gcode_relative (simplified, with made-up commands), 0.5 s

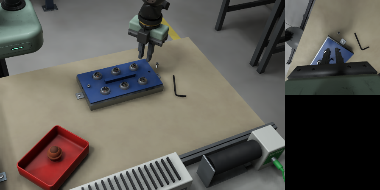R 428 470 73, 0 -1 -100, 78 63 0, 17. Camera 1154 51 751, -60 36 -71, 42 90 9

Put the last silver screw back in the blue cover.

G91 G1 X-8.5 Y49.4 Z-37.1 A-0.2 B0.3 C35.5 S16.9
